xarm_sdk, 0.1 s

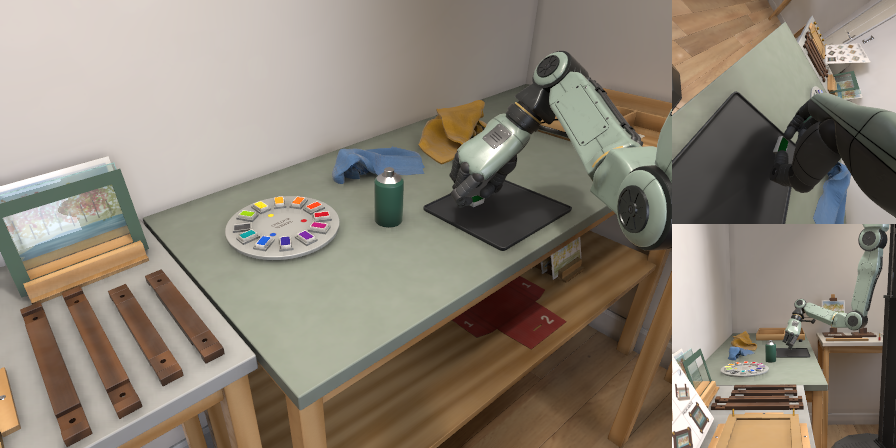R 455 -206 41, 30 -14 -94, 33 94 -4, 12, tips 22 34 129, 23 77 130, 8 52 82, -13 50 73. Base. Camera 84 601 530, 57 -63 -53, -76 -65 -5
arm.set_servo_cartesian([454.9, -206.0, 41.1, -177.6, 19.3, 161.6])
arm.set_gripper_position(90)
arm.move_thumb(22.5, 33.6, 129.1)
arm.move_index(23.4, 77.4, 130.3)
arm.move_middle(8.3, 52.3, 81.8)
arm.move_ring(-13.1, 49.6, 72.6)
base.move(0.0, 0.0, 0.0)

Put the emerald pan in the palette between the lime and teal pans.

arm.set_servo_cartesian([460.3, -160.1, 59.4, -177.5, 18.8, 159.3])
arm.set_gripper_position(63)
arm.move_thumb(22.8, 36.3, 127.7)
arm.move_index(24.1, 75.3, 129.4)
arm.move_middle(8.3, 52.3, 81.7)
arm.move_ring(-13.1, 49.7, 73.2)
base.move(-0.2, 0.0, 0.0)
